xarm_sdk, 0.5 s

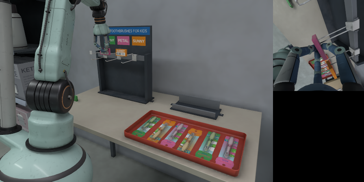R 448 192 343, 12 2 -99, 58 -82 5, 9, tips 0 -12 144, 15 8 147, -9 1 142. Base. Camera -379 -583 493, 78 53 -34, 55 -83 -3
arm.set_servo_cartesian([448.3, 192.2, 343.3, 177.0, -6.5, 35.6])
arm.set_gripper_position(53)
arm.move_thumb(0.0, -11.7, 144.1)
arm.move_index(14.9, 8.0, 147.4)
arm.move_middle(-8.7, 0.9, 142.3)
base.move(0.0, 0.0, 0.0)

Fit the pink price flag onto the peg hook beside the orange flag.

arm.set_servo_cartesian([447.9, 192.4, 347.7, 177.1, -6.3, 35.6])
arm.set_gripper_position(335)
arm.move_thumb(0.0, -36.4, 145.7)
arm.move_index(33.6, 19.1, 145.9)
arm.move_middle(-30.8, 16.6, 145.5)
base.move(0.1, -0.1, 0.0)
